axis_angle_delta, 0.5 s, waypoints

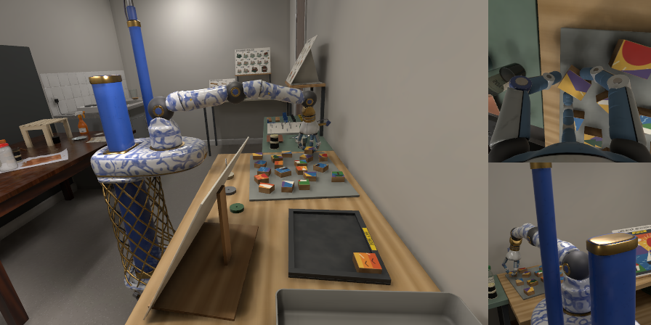R 736 125 48, 9 23 -97, -40 -88 -25, 37, tips 0 -23 145, 26 12 146, -25 11 146. Base. Camera 523 -1122 448, -9 93 -35, 100 7 -6

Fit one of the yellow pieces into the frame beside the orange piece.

position: -1.7 -0.8 2.1; rotation: 0.00 -0.01 1.00 16.0; gripper: 2.2; thumb: 0.0 0.1 0.0; index: -0.9 -0.2 -0.3; middle: 0.8 -0.2 -0.3
base: 0.0 0.0 0.0
